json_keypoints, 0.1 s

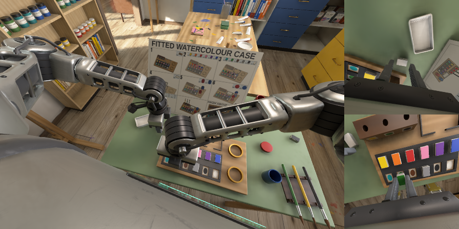R 224 49 55, 0 -1 -100, 6 -100 1, 19. L 338 162 37, 0 0 -100, 97 23 0, 42. Base. Head 20 56. Camera 107 25 509, 53 19 -83, 34 -94 0
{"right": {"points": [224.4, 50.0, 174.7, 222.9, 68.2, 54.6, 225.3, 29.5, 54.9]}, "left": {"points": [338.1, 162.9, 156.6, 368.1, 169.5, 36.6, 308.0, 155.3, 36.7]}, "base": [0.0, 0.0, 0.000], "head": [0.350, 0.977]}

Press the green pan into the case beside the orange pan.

{"right": {"points": [224.4, 50.4, 168.3, 223.7, 59.6, 48.3, 224.9, 39.7, 48.4]}, "left": {"points": [338.0, 162.4, 156.9, 368.1, 169.1, 36.9, 308.0, 154.9, 36.9]}, "head": [0.347, 0.976]}
